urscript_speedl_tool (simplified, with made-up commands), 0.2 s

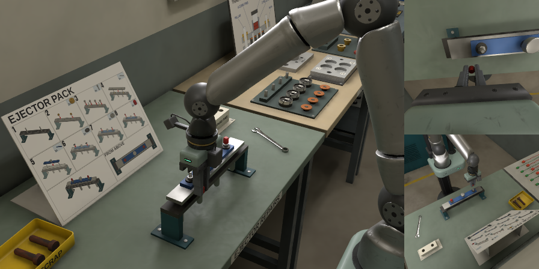R 6 664 897, 0 100 0, 52 0 85, 14. Camera 795, 1 50 86, 100 -1 0

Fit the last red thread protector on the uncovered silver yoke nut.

speedl(in_tool([0.098, 0.052, -0.158, 0.00, 0.00, 0.00]), a=5)
rq_move(255)
